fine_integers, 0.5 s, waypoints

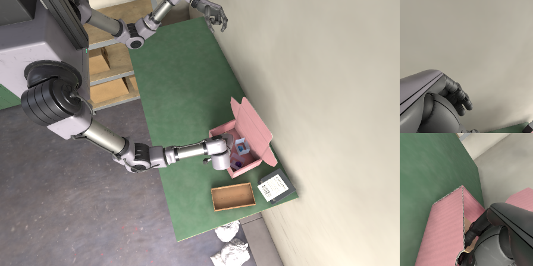R 533 -231 52, 35 7 -93, 18 97 14, 0, tips 15 40 124, 21 53 125, 5 44 67, -12 41 59, -27 39 54. L 600 188 391, 0 -81 -59, -100 1 0, 31, tips 15 -24 124, 23 -70 125, 5 -70 125, -11 -40 66, -27 -37 59. Base. Camera 332 -619 1057, 8 44 -90, 97 -25 -3
53336,-23108,5247,2830,27693,1495,0,1464,3962,12372,2097,5341,12525,500,4375,6715,-1157,4147,5934,-2738,3868,5373,59961,18846,39146,16492,-16594,8439,3069,1521,-2415,12434,2252,-6975,12513,500,-6992,12540,-1131,-4012,6582,-2700,-3738,5938,0,0,0

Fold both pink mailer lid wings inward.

53326,-23108,5282,2831,27693,1495,1373,1464,2562,12372,2189,6623,12553,500,4350,7362,-1148,3990,6647,-2738,3768,5973,59930,18861,39136,16491,-16593,8440,3104,1529,-2392,12437,2249,-7033,12577,500,-6996,12560,-1130,-4008,6517,-2699,-3736,5873,-1,-4,-1
